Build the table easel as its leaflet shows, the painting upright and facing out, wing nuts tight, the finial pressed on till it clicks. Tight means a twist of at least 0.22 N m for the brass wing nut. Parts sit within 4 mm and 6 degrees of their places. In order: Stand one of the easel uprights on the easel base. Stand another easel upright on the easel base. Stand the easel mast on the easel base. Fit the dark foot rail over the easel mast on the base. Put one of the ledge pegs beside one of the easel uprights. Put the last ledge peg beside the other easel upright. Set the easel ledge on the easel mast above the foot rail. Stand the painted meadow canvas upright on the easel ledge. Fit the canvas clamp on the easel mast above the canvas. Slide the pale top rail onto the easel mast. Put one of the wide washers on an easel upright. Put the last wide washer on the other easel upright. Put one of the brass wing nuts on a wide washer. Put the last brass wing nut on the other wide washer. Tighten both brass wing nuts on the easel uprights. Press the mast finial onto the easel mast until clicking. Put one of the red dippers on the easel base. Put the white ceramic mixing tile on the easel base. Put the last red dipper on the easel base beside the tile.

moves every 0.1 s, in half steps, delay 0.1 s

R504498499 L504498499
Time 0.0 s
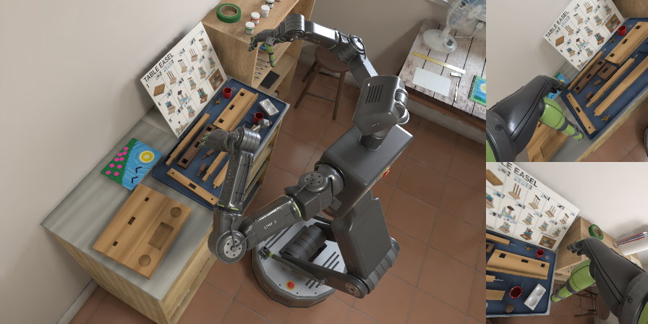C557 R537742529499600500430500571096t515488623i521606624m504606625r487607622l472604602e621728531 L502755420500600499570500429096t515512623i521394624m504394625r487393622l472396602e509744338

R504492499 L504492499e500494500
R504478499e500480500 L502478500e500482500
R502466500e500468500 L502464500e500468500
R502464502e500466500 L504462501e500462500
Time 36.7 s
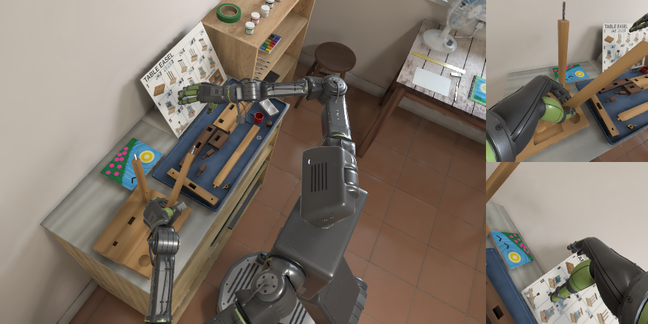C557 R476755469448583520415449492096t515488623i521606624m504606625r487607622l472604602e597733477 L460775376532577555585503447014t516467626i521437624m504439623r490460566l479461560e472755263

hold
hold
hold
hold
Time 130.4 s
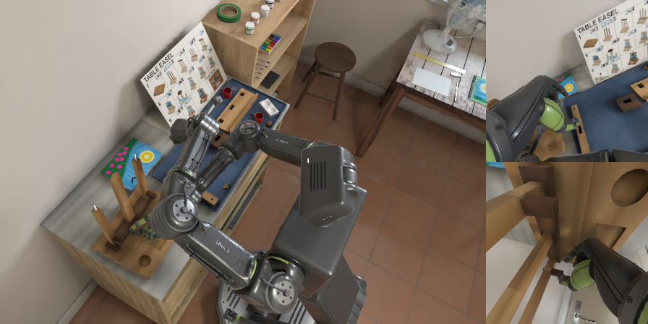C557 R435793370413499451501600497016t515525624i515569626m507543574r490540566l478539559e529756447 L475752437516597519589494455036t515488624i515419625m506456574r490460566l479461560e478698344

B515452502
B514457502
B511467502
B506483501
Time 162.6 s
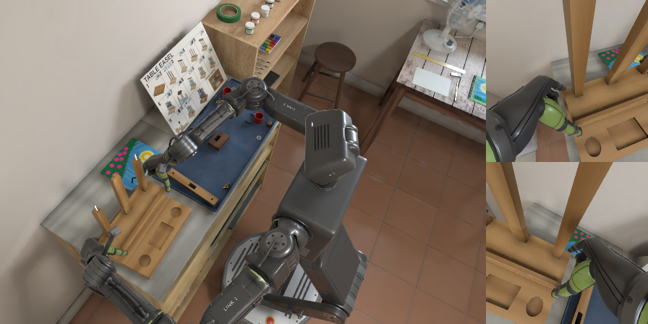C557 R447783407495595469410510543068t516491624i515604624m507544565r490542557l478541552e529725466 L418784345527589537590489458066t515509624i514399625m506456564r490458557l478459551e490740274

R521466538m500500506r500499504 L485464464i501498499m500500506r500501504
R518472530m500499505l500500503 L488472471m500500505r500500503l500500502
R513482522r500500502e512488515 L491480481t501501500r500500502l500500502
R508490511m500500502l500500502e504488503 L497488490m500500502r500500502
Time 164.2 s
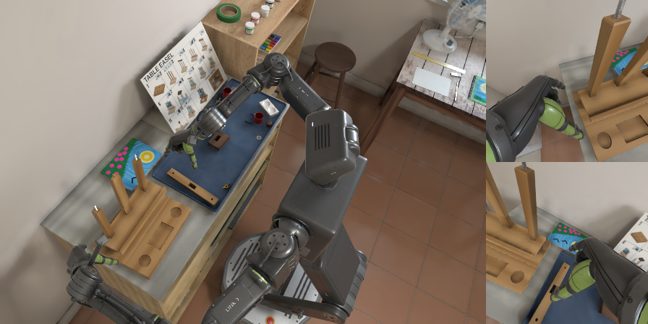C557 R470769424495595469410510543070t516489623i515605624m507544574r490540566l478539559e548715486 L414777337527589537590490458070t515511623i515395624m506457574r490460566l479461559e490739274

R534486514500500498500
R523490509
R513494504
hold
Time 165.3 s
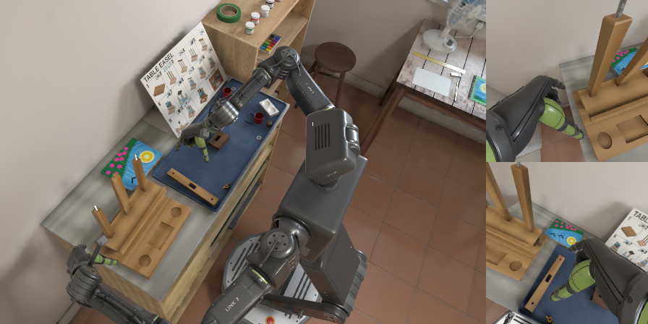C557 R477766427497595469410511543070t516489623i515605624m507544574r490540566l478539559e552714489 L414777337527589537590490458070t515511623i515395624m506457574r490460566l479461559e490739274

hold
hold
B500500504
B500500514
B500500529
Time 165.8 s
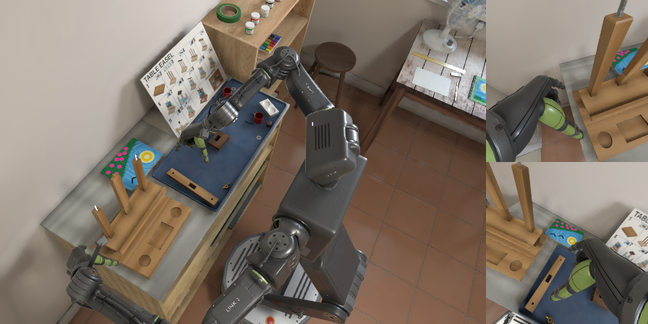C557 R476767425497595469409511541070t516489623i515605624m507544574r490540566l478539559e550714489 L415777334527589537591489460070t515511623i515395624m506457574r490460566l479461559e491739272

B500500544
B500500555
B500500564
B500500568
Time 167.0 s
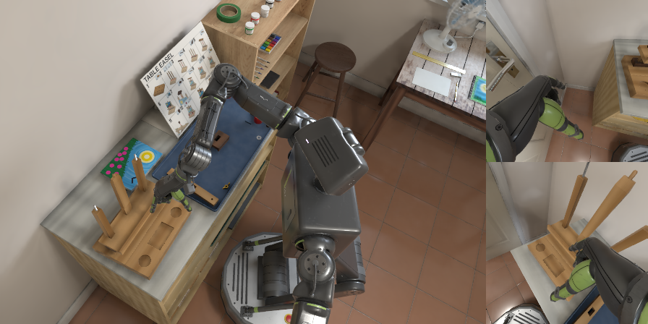C557 R464766372512595471401511496070t516489623i515605624m507544574r490540566l478539559e502714463 L451777264507589546599490505070t515511623i515395624m506457574r490460566l479461559e547739243

hold
hold
hold
hold
R504498530504504499500t500502501i500498501 L502500530501508496500t500496501i500511502
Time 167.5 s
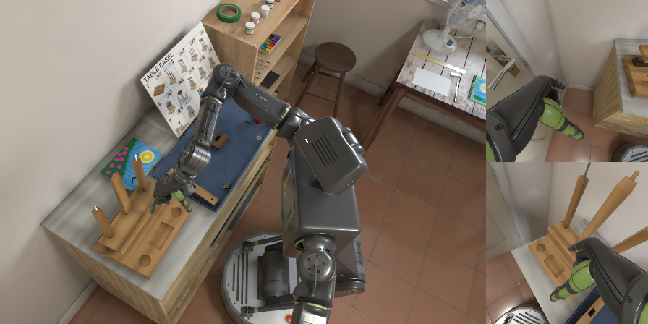C557 R464767373512595471401511496070t516489623i515605624m507544574r490540566l478539559e502714463 L450777264507589546599490505070t515511623i515395624m506457574r490460566l479461559e546739243

R506500560506508499500 L502504560503518494500
R505504580508510499500 L503504586503524492500t500493501i500509501
R500506593512510498500 L507504598503526492500t500494500i500505500
R492512596512512496500e535498548 L512504605503526494500i500504500
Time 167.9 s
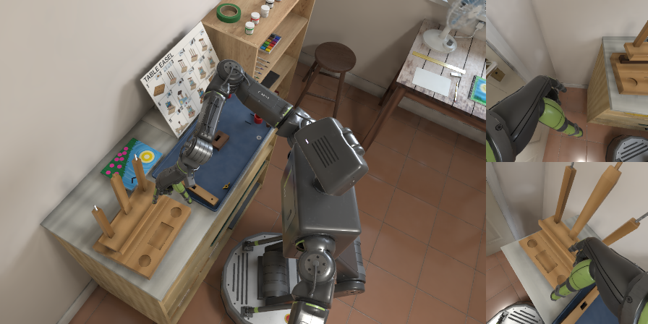C557 R464767386510596475401511503068t516491624i515603625m507544574r490540566l478539559e508715473 L451778278518587546598484491058t516505625i515407626m506457574r490460566l479461559e539742246

R482520595512514496500 L516506605503526496500t499496500i499505500
R469528589512514496500 L522506606504524499500t499495500i499505500
R458536582510514497500 L524506606502522502500t500495500i500505500
R449542575508514497500 L528506605500522502500t500496500i500504500e476504513
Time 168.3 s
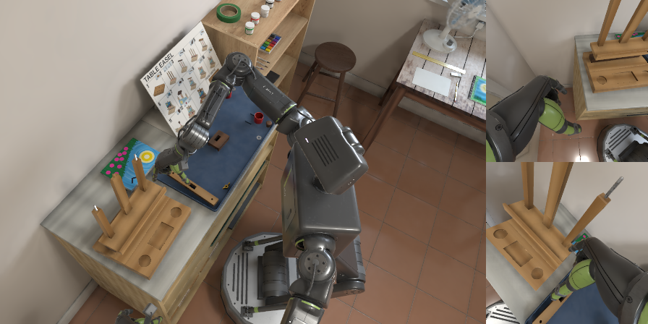C557 R458773406511598482402514514067t516491624i515603625m507544574r490540566l478539559e513717481 L454780301529586543594483472049t515499624i515413625m506457574r490460566l479461559e533744249

R443546572508514497500 L530506607499520504500t500496500i500505500
R440546568508514497500 L532504605499518506500t500495500i500505500
R438544569506514499500 L536506604499518506500i500505500
R438544569506514499500e489518491 L538506604497518508500t500496500i500505500
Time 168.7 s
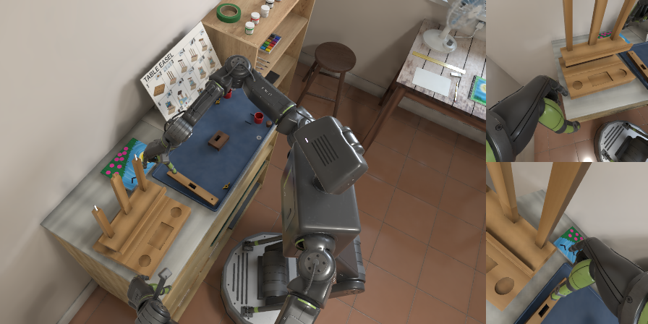C557 R445783422512598486404515525067t516491624i515603625m507544574r490540566l478539559e512723482 L460782324532587537590485458040t515493624i515419625m506457574r490460566l479461559e527746253

R440544568506514499500e484518486 L540506602497516510500t500496500i500505500
R442544568506514499500e482524484 L540506602497516510500t500496500i500505500
R443544570506514499500e482526482 L542508601495516511500t500496500i500505500
R445542572506514499500e481522478 L542510601494516513500t500496500i500506500
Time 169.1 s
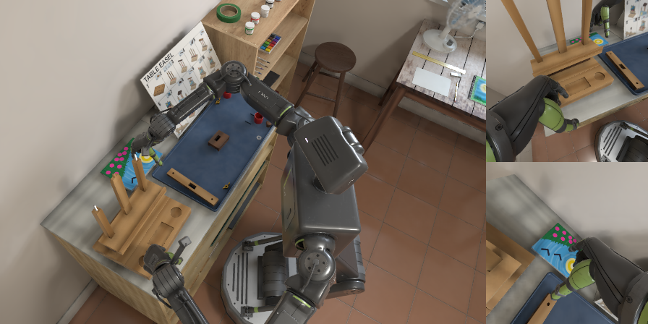C557 R431794438513599489408516536067t516491624i515603625m507544574r490540566l478539559e509728479 L468784347530590530584490447033t515489624i515425626m506457574r490460566l479461559e518748260

R449538569506514499500 L544510601494516513500t500495500i500506500
R455530560506512501500 L545512597494516513500t500495500i500506500e447506559
R466524549504510501500 L545512597494516513500t500495500i500506500e448506565
R476516533502508502500 L545514599494518513500t500495500i500506500
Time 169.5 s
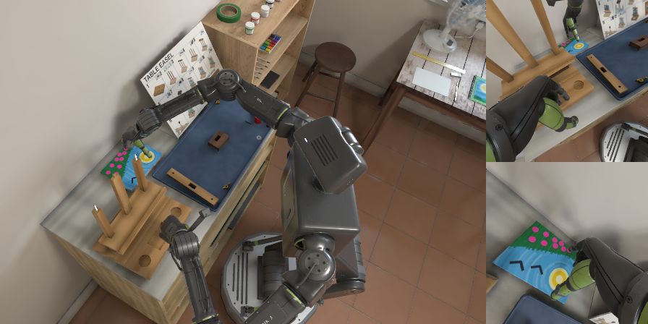C557 R420802452513599492412515545067t516491624i515603625m507544574r490540566l478539559e505733474 L476787369524595522578495437024t515483624i515432626m506457574r490460566l479461559e506750273

R487510522502506500500 L545518599494518515500t500495500i500506500
R495502509 L545520597492518515500t500495500i501506500
L547522597492520515500t500495500i501506500
L545524595492520515500t500495500i501506500
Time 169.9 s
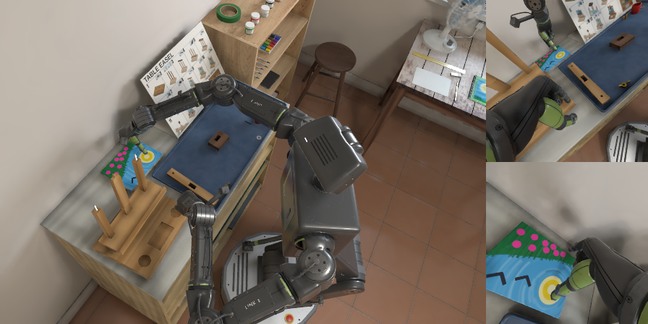C557 R417805456513599492414515548067t516491624i515603625m507544574r490540566l478539559e504734472 L485792391517598513568498427014t515477625i516440626m506457574r490460566l479461559e496754294

L543528593492522515500t500495500i501506500e477508602
L540534592492524515500t500494500i501506500e485506601
R502498498 L535534584494526515500t500494500i500505499e494510592
L529532571496524513500t500494500e500510577
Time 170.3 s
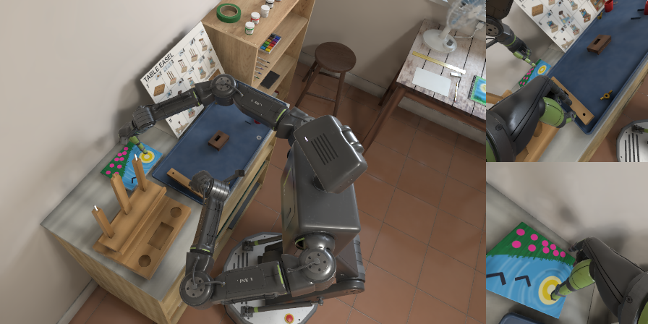C557 R417805457513599492414515548067t516491624i515603625m507544574r490540566l478539559e504734472 L493799412507600504554499416004t515471625i517447626m506457574r490460566l479461559e492756316

L523528555497520508500t500494500e504508562
L515520540499514506500t500494500e504506544
L509512523499510504500t500494500
L505504509t500494500
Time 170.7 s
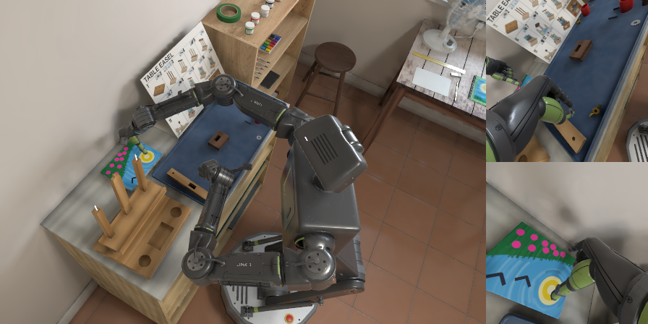C557 R417805457513599492414515548067t516491624i515603625m507544574r490540566l478539559e503734472 L497806424501600500542500409000t515463625i517449625m506457574r490460566l479461559e492757327

Lt500494499
Lt501489496i502510497m500500499r500500499
Lt501484494i503517494m500500497r500500497l500500497
Lt500494498i501508498l501500497
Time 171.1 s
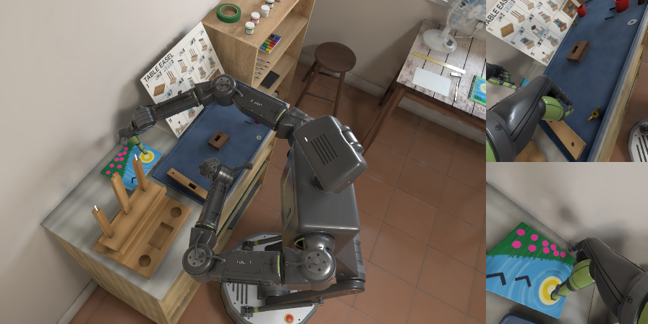C557 R417805456513599492414515548067t516491624i515603625m507544574r490540566l478539559e503734472 L497806425501600500541500409000t515459624i517449626m506457574r490460565l479461559e493757327

Lt500496499i500505499m500500497r500500497
Lt500497499i500501500m500500497r500500497l500499498
Lt501494498i501503499r499499499l499499499
Lr499499499
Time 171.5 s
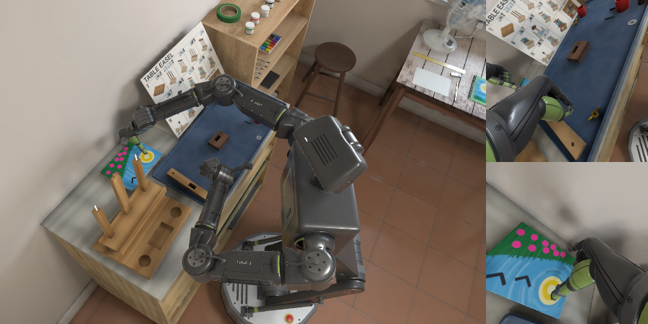C557 R417805456513599492414515548067t516491624i515603625m507544574r490540566l478539559e504734472 L497806425501600500541500409000t515459624i517448626m506457569r490459561l478460555e493757327

hold
Lm500499499
hold
R501496496 L501500496
R501496494 L501500494t500496498
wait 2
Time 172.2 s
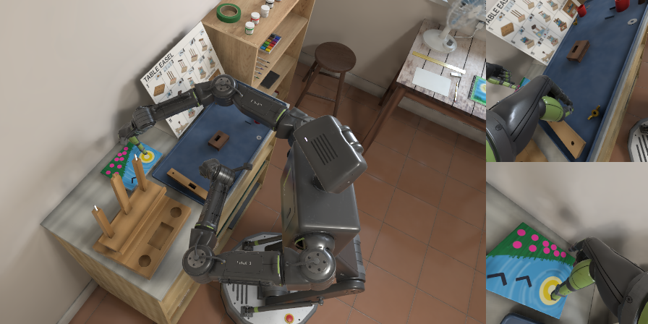C557 R417804456513599492414515548067t516491624i515603625m507544574r490540566l478539559e503734472 L497806424501600500541500409000t515460624i517449626m506456568r490459561l478460555e493757327

Li501504499
hold
R500502502 L500504500500500502500
R496516513500502502500 L496516503
R492528517 L495528505500502502500i500503499
R495530511500502500500 L493530505501502504500
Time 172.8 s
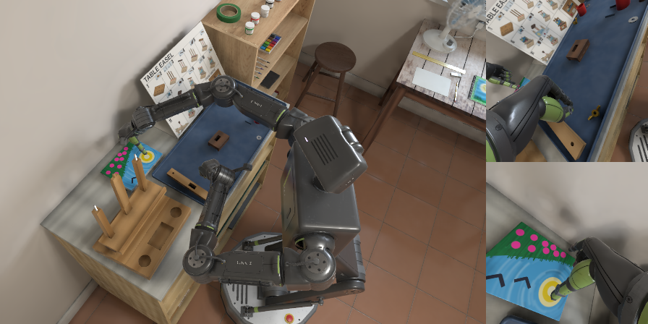C557 R416807458512599492414514549067t516491624i515603625m507544574r490540566l478539559e503737471 L496809425500600500541500409000t515460624i518449626m506456568r490459561l478460555e493759327

R500526500 L494528503
R501516496 L500520500
R509510495 L502512500t500496499
R519502491
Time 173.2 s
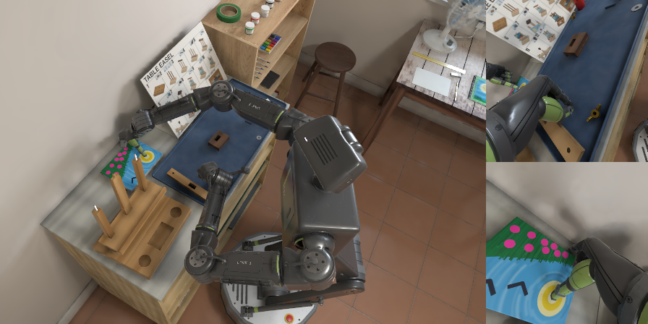C557 R415813459513599492414515549067t516491624i515603625m507544574r490540566l478539559e502739470 L495815426498600500540501408000t514460624i518449625m506456568r490459561l478460555e494762328

R524498487 Lt501493498i501505498l501500499
R526498484 L502504498t501492497i501506498m500500498r500499498l501499498
R524494487 Lt501494498i501503499m500500497r500499497
R515486492 Lt501495498i500501499m500500499r500499499l500500499
